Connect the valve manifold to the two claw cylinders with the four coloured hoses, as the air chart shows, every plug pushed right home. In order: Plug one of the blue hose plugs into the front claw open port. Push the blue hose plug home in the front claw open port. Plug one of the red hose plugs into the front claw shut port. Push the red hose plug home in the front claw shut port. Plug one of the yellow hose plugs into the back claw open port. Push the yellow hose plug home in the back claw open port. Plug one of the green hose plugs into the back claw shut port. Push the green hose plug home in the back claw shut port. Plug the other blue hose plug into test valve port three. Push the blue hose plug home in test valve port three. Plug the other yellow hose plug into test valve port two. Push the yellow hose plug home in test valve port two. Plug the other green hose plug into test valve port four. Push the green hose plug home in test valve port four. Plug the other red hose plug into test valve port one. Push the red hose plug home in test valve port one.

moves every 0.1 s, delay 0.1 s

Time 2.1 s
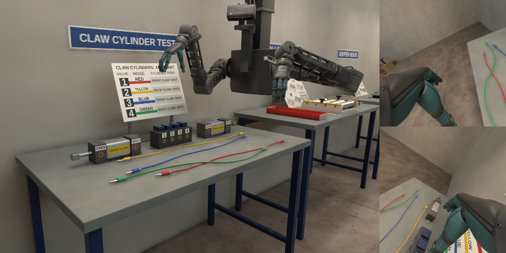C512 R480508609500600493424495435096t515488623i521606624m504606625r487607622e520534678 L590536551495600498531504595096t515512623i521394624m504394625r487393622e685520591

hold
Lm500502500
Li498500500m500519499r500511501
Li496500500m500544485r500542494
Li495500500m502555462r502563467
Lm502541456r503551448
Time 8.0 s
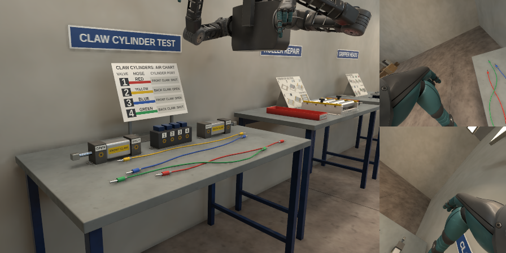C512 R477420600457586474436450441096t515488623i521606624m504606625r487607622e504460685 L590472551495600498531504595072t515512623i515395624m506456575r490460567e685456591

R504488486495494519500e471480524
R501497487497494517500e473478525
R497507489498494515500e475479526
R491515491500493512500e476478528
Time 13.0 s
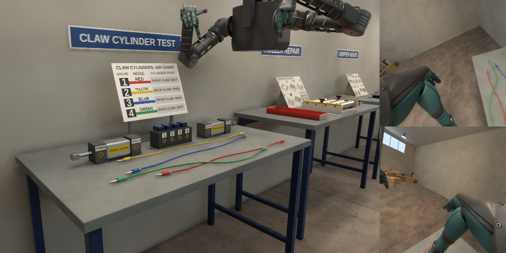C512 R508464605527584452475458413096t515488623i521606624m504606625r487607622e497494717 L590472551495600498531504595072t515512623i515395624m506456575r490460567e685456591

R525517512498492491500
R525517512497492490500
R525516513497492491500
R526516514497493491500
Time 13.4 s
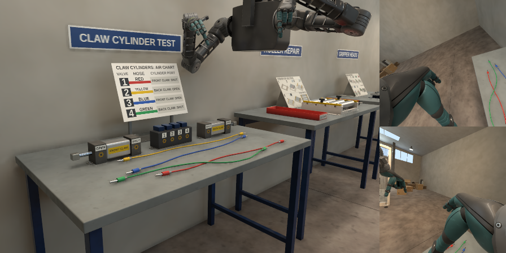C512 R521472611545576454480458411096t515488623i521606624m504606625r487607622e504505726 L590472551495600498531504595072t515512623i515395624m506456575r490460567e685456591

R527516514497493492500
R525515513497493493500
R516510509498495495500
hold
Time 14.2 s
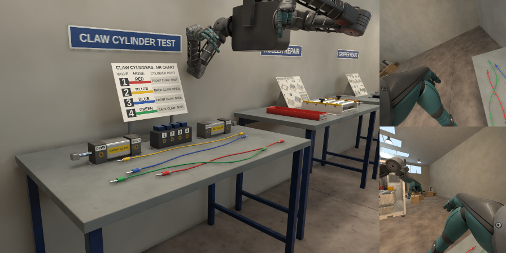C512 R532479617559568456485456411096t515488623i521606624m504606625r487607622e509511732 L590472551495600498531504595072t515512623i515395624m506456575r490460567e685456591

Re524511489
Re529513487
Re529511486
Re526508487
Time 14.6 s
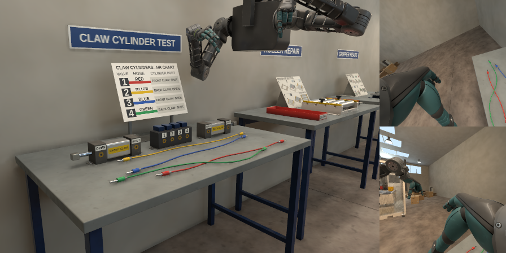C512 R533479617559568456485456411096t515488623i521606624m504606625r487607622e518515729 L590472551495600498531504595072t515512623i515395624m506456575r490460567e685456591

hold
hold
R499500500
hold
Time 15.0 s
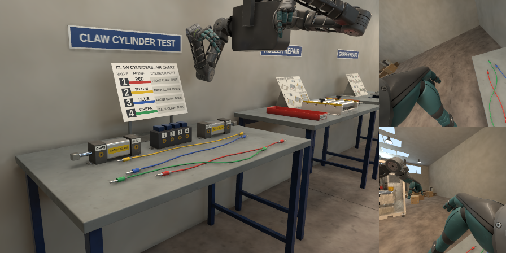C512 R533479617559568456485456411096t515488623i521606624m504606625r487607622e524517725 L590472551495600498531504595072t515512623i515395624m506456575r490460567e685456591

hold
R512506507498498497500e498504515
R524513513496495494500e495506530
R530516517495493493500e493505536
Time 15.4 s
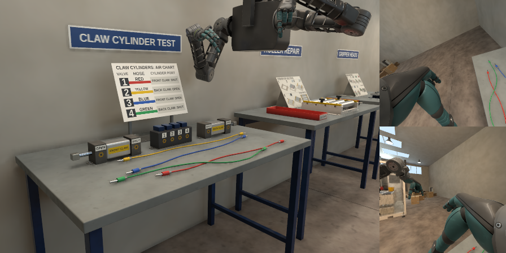C512 R534479618560566456485455412096t515488623i521606624m504606625r487607622e524517728 L590472550495600498531504595072t515512623i515395624m506456575r490460567e685456591

R528514516495493493500e499505531
R517508510
R506503503499498498500
hold
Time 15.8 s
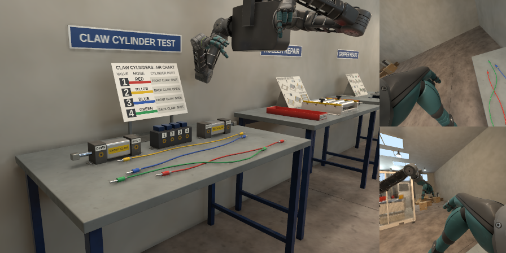C512 R546485624570558458488451414096t515488623i521606624m504606625r487607622e523519740 L590472551495600498531504595072t515512623i515395624m506456575r490460567e685456591

hold
R513506508497498498500
R526512515495495495500
R532515519494494494500
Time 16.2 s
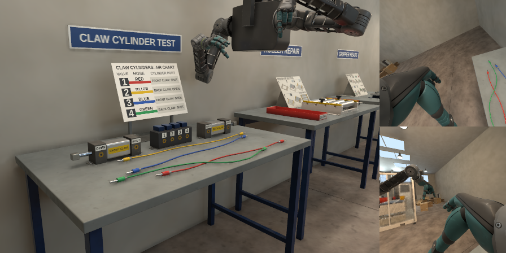C512 R547485625571556458489449414096t515488623i521606624m504606625r487607622e525520741 L590472551495600498531504595072t515512623i515394624m506456575r490460567e685456591

R529513517494495494500
R518508511496497496500
R507503504
R500500500500499500500
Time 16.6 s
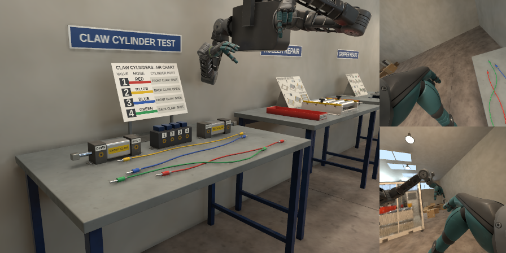C512 R559491632578547459491444418096t515488623i521606624m504606625r487607622e533523751 L590472551495600498531504595072t515512623i515395624m506456575r490460567e685456591

hold
hold
R514506508497498498500
R525510515495496496500
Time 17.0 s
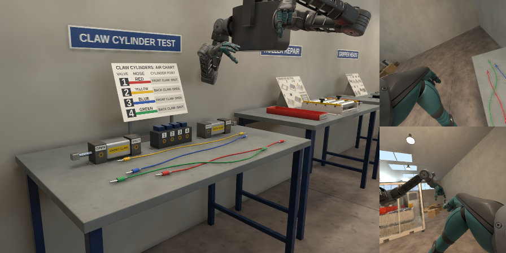C512 R560491632578547459491443418096t515488623i521606624m504606625r487607622e534523752 L590472551495600498531504595072t515512623i515395624m506456575r490460567e685456591

R520508512496497496500
R507503504
hold
R500500500
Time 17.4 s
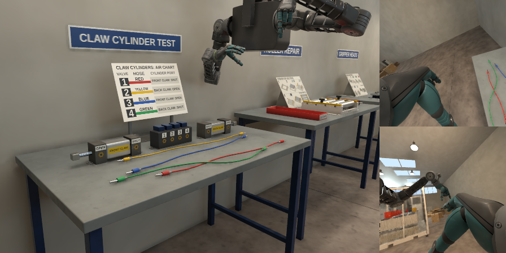C512 R567493636582542460492440421096t515488623i521606624m504606625r487607622e538524756 L590472551495600498531504595072t515512623i515394624m506456575r490460567e685456591

L501501499t500495501i500505501
L506505496502497502500t500488501i500511501
L514511492503495503500t500487501i500514501
L523519487504493504500t500487500i500513500
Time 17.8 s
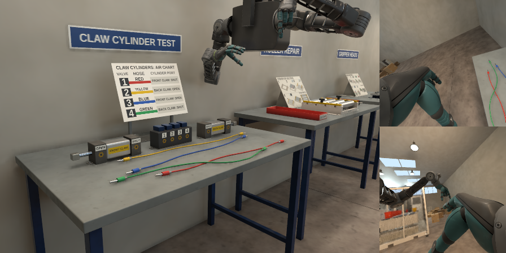C512 R567493636582542460492440421096t515488623i521606624m504606625r487607622e538524756 L591473550494600499530503595064t515507624i516401625m506456575r490460567e685459592

L530525482504492505500t500488500i500513500
L534529479504491505500t500487500i500513500
L537531478504490505500t500487500i500513500e506534528
L538531478504489505500t500489500i500512500
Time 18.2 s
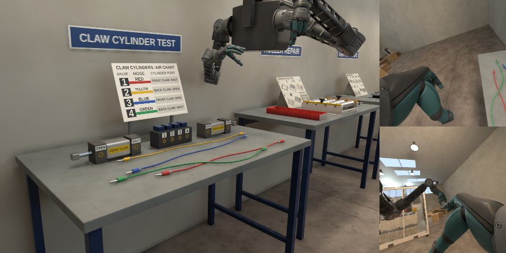C512 R566493636582542460492440420096t515488623i521606624m504606625r487607622e538524756 L603483543486599504519499598039t515490624i516418625m506456575r490460567e686479601

L539531478503488505500t500491500i500510500
L538531478503488506500t500492500i500504500
L538531478503487506500t500499500i500503500m500500499r500499499
L538531478502486507500t501484496i502518495m500500497r500499498
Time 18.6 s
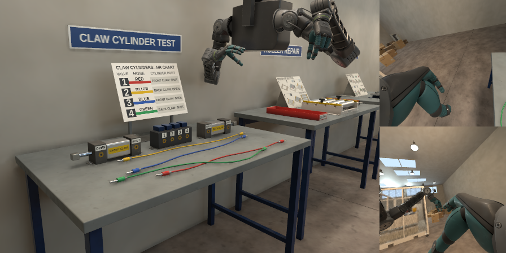C512 R566493636582542460492440420096t515488623i521606624m504606625r487607622e538524756 L619496534477597506502494600020t515478624i516430625m506456575r490460567e687491612

L538531478501486507500t500494499i500506499m500500499r500500499e500515520
L538532479501485507500t502480495i502517495m500500498r500500498e500513517
L538531478500484506500t499506502i498490503m500500502r500500501
L536531479499483506500t499508502
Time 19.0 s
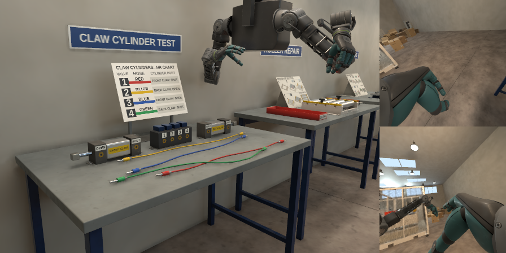C512 R567493636582542460492440420096t515488623i521606624m504606625r487607622e538524756 L635509524465594503482490598003t516467622i517442623m506456573r490460565e687498621

L535530480499483506500
L534529482498483506500
L533527482497482505500
L530526484497482504500
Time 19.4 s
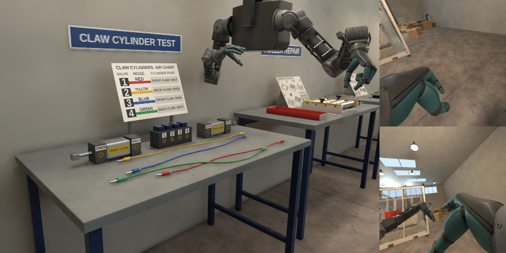C512 R567493636582542460492440420096t515488623i521606624m504606625r487607622e538524756 L652524514457590491457488589015t515474624i515432626m506456575r490460566e683504626

L528524484497482503500
L527523485496482502500e491507502
L525521486496482501500
L523520488496482500500
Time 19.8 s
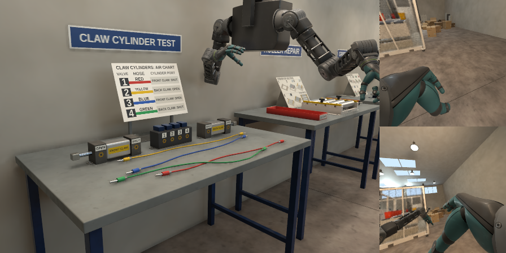C512 R566493636582542460492440420096t515488623i521606624m504606625r487607622e538524756 L662533507457587477438489577016t515475624i515432626m506456575r490460566e680507627

L521519488496482500500
L519518489496482498500
L518517490496482497500
L515514491496482496500
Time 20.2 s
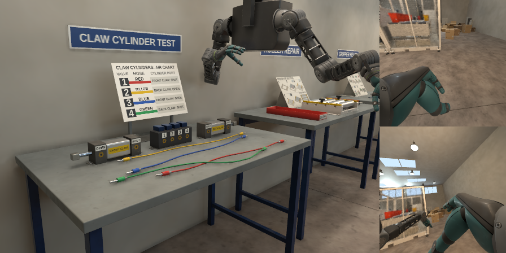C512 R567493636582542460492440420096t515488623i521606624m504606625r487607622e538524756 L673542501467586461418494556016t515475624i515432626m506456575r490460566e672511625

L512512492497482496500
L508509494498484495500
L506505496499487495500
L503503498499490496500
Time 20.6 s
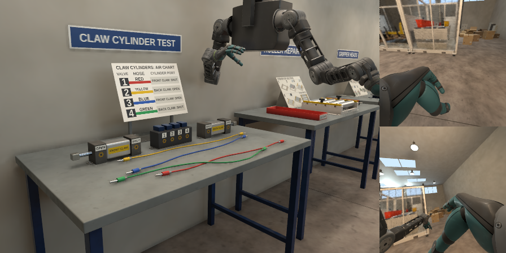C512 R566493636582542460492440420096t515488623i521606624m504606625r487607622e538524756 L678547498481585452407500537016t515475624i515432626m506456575r490460566e666512622

L501502499500493497500
L501501500500496499500
hold
hold
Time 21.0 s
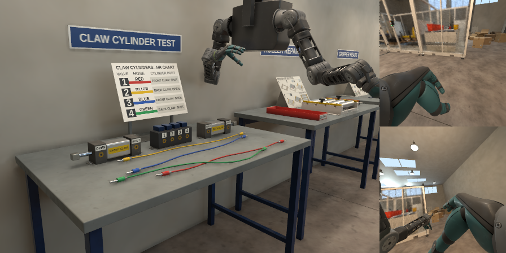C512 R566493636582542460492440420096t515488623i521606624m504606625r487607622e538524756 L679548497490586449404504526016t515475624i515432626m506456575r490460566e663513620

hold
hold
B500500498
B501500491
B502500482
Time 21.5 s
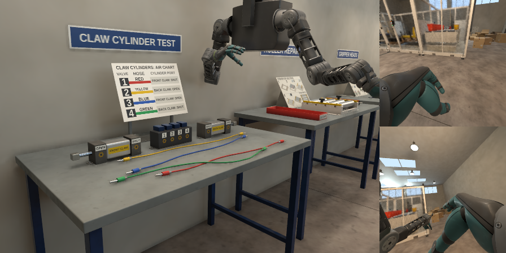C512 R566493636582542460492440420096t515488623i521606624m504606625r487607622e538524756 L679548497490586449404504527016t515475624i515432626m506456575r490460566e662513620

B504500472
B505500462
B505500453
B506501446
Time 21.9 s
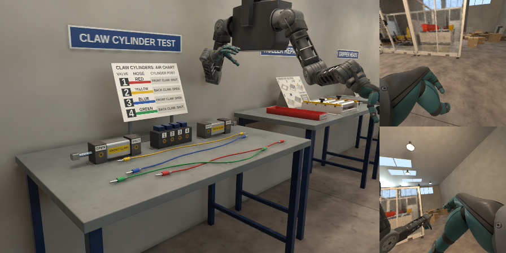C512 R558493639577542452484440422096t515488623i521606624m504606625r487607622e542524762 L657548489485586450407504536016t515475624i515432626m506456575r490460566e650513612

B508501439
L499500499 B509501432
B509502427
B509503423
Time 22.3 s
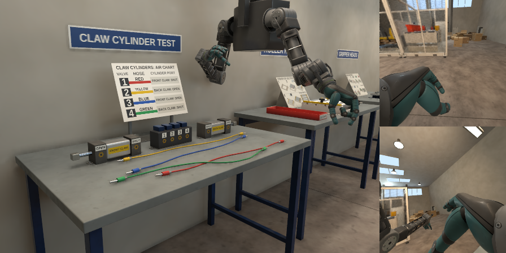C512 R546493645569542440472440425096t515488623i521606624m504606625r487607622e549524768 L619548481477586454414504550016t515475624i515432626m506456575r490460566e634513604

B509503421
B510504419
B510505418
B509505419
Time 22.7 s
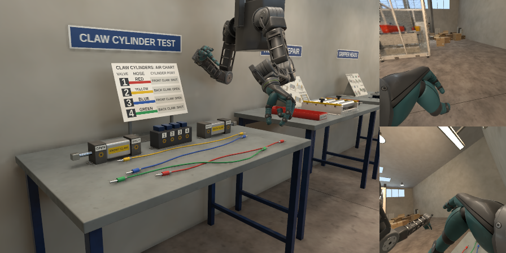C512 R530493656553542426455440434096t515488623i521606624m504606625r487607622e562524775 L562548480467586460428504569016t515475624i515432626m506456575r490460566e606513596

B508505422
B508505425
L501500500 B507506429
B506506435
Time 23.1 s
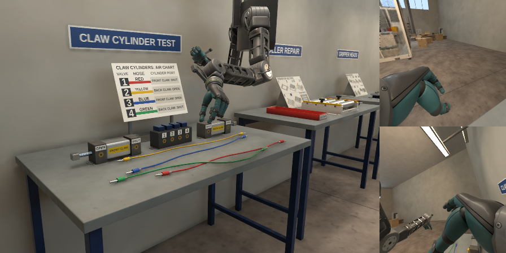C512 R516493672532542415439440448096t515488623i521606624m504606625r487607622e580524778 L502548493458586470448504585016t515475624i515432626m506456575r490460566e572513594

B505505441
B504504448
B503503457
B501502466
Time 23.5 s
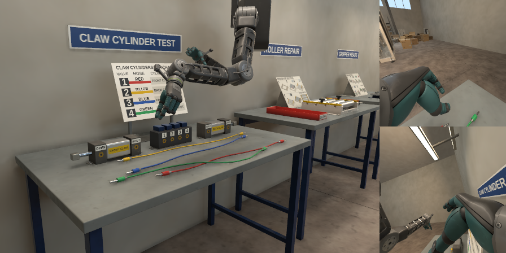C512 R511493682518542411432440458096t515488623i521606624m504606625r487607622e589524778 L469548508454586477462504592016t515475624i515432626m506456575r490460566e557513596

B500501475
B500500485
hold
hold
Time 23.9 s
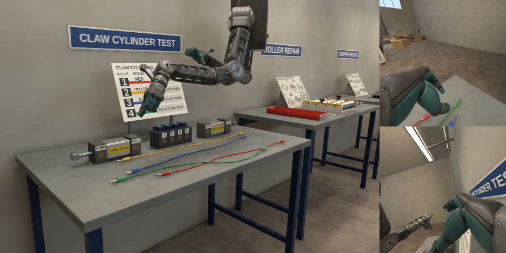C512 R510493688511542410429440464096t515488623i521606624m504606625r487607622e595524777 L454548518452586481470504595016t515475624i515432626m506456575r490460566e548513598

hold
hold
L500500500500499500500
L501498501500496501500
